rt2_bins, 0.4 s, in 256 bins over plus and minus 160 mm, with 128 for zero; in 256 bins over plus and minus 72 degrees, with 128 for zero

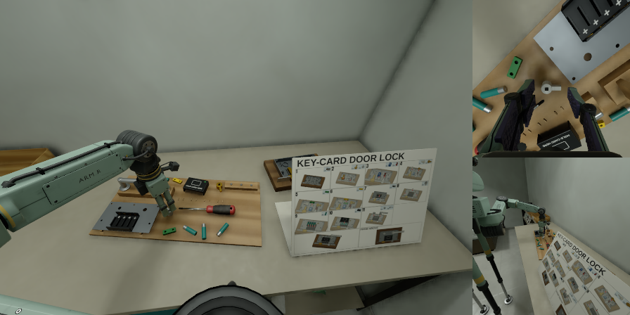R 619 196 826, 0 0 -100, 77 63 0, 51. Base. Camera 240 -9 1349, 74 -8 -66, -10 -99 0

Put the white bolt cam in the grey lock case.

0 128 128 126 128 128 128 147 128 128 128
